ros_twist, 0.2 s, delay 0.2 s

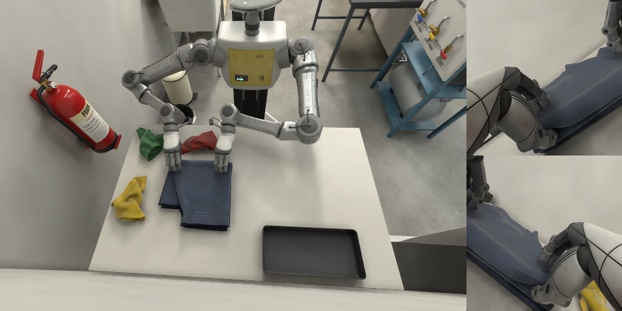R 607 -299 59, 52 9 -85, 83 14 53, 40, tips 14 22 134, 25 79 135, 6 79 135, -11 79 131. L 603 -112 58, 53 -5 -85, -84 7 -53, 40, tips 14 -22 134, 25 -79 135, 6 -79 136, -11 -80 131. Base. Camera 1021 13 919, -48 -7 -87, -8 100 -4

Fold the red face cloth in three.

right_twist: {linear: {x: -0.026, y: 0.002, z: 0.043}, angular: {x: -0.03, y: 0.09, z: 0.00}}
right_gripper: {position: 0.040}
right_thumb: {thumb_x: 0.000, thumb_y: 0.000, thumb_z: 0.000}
right_index: {index_x: 0.000, index_y: 0.000, index_z: 0.000}
right_middle: {middle_x: 0.000, middle_y: 0.000, middle_z: 0.000}
right_ring: {ring_x: 0.000, ring_y: 0.000, ring_z: 0.000}
left_twist: {linear: {x: -0.027, y: 0.000, z: 0.043}, angular: {x: 0.03, y: 0.06, z: 0.00}}
left_gripper: {position: 0.040}
left_thumb: {thumb_x: 0.000, thumb_y: 0.000, thumb_z: 0.000}
left_index: {index_x: 0.000, index_y: 0.000, index_z: 0.000}
left_middle: {middle_x: 0.000, middle_y: 0.000, middle_z: 0.000}
left_ring: {ring_x: 0.000, ring_y: 0.000, ring_z: 0.000}
cmd_vel: {linear: {x: 0.000, y: 0.000}, angular: {z: 0.00}}
